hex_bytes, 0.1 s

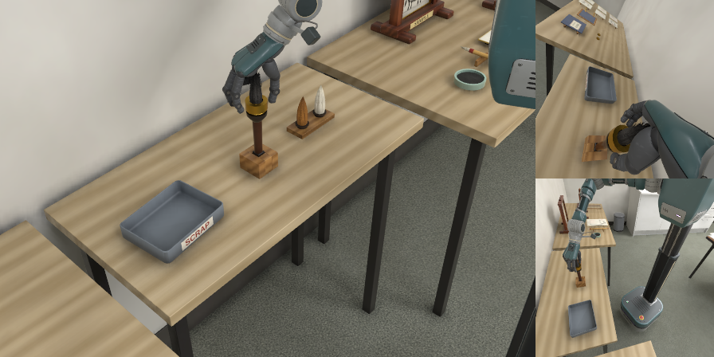R -44 716 1090, 1 100 0, -94 1 -34, 55, tips 15 12 124, 24 82 125, 6 82 126, -10 40 66, -21 39 60. Base. Camera 892, -2 65 76, 100 3 0

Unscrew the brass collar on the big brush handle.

8088077FD7FD8058DF6D9800800800800800800800800800800800800800800800800800800
